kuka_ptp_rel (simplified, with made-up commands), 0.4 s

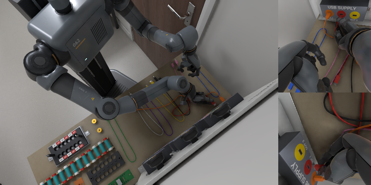R joints 62 12 -83 66 17 -46 -102, 701 137 58, 93 35 -8, -8 0 -100, 2, tips 16 36 123, 24 54 125, 6 55 125, -14 43 56. L joints 14 19 -12 120 21 -106 56, 520 187 105, -20 -37 -91, -86 -37 34, 15, tips 17 -25 108, 26 -68 109, 6 -44 75, -13 -40 66. Torso joints 661. Base. Camera 587 -229 911, -25 23 -94, 82 56 -8

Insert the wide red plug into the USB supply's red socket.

R: PTP_REL {A1 0.77, A2 -0.33, A3 0.11, A4 -2.67, A5 1.70, A6 2.04, A7 -1.45}
R: GRIP(0.0)
L: PTP_REL {A1 0.07, A2 -0.01, A3 -0.03, A4 -0.13, A5 0.00, A6 0.03, A7 0.01}
L: GRIP(15.2)
